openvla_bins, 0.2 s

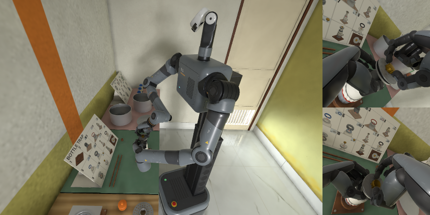R -130 200 1014, -4 84 54, -91 -25 32, 9, tips 15 27 108, 25 60 109, 6 45 64, -14 43 57. L -130 236 1037, 36 -35 87, 93 5 -37, 11, tips 16 -27 123, 25 -64 125, 6 -45 63, -14 -43 57. Base. Camera 930, 4 -84 -54

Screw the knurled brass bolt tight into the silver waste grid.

127 127 129 130 88 102 43 129 125 128 129 134 128 128 128 130 128 127 129 128 128 128 128 128 128 0 128 128 128 128 128 128 128 128 128 128 128 128 128 128 128
